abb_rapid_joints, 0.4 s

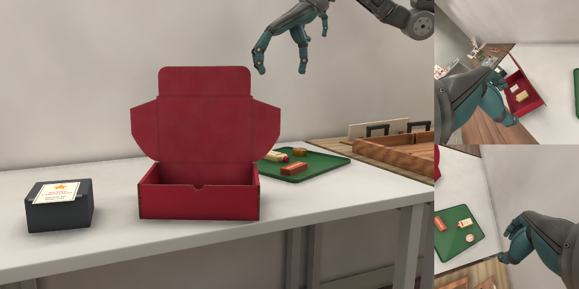R joints 6 13 -36 129 7 -105 21, 358 -61 1211, -24 -9 -97, 91 33 -26, 40, tips 15 19 124, 21 74 125, 4 75 125, -12 75 122. L joints -25 110 -63 137 -27 -61 156, 163 473 1117, 0 0 -100, -79 -61 0, 72, tips 15 -3 124, 21 -90 125, 4 -90 125, -12 -91 121. Torso joints 691. Base. Camera -302 1226 1145, 64 -74 -22, -76 -66 -1
T_ROB_R: MoveAbsJ [5.6,12.8,-35.8,129.4,7.2,-104.9,21.2], vmax, fine, tool0;
T_ROB_R: g_MoveTo 40.1;
T_ROB_R: Set_thumb [15.3,19.4,123.9];
T_ROB_R: Set_index [21.0,74.3,124.9];
T_ROB_R: Set_middle [4.1,74.6,124.9];
T_ROB_R: Set_ring [-12.5,75.2,121.8];
T_ROB_L: MoveAbsJ [-24.8,109.7,-62.8,136.9,-27.2,-60.7,156.4], vmax, fine, tool0;
T_ROB_L: g_MoveTo 72.4;
T_ROB_L: Set_thumb [15.0,-3.0,124.1];
T_ROB_L: Set_index [21.3,-90.4,125.3];
T_ROB_L: Set_middle [3.8,-90.4,124.8];
T_ROB_L: Set_ring [-12.2,-90.9,121.2];
Set_torso [690.8];
Set_base [0.0,0.0,0.0];

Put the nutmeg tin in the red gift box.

T_ROB_R: g_MoveTo 40.3;
T_ROB_R: Set_thumb [14.5,18.4,123.9];
T_ROB_R: Set_index [20.9,74.5,125.0];
T_ROB_R: Set_middle [4.0,74.9,124.9];
T_ROB_R: Set_ring [-12.5,75.0,121.8];
T_ROB_L: MoveAbsJ [-22.6,89.6,-55.8,138.9,-18.8,-72.5,134.5], vmax, fine, tool0;
T_ROB_L: Set_thumb [15.2,-2.8,124.0];
T_ROB_L: Set_index [21.3,-90.6,125.3];
T_ROB_L: Set_middle [3.8,-90.6,124.8];
T_ROB_L: Set_ring [-12.2,-91.4,121.1];
Set_base [0.0,0.1,0.0];
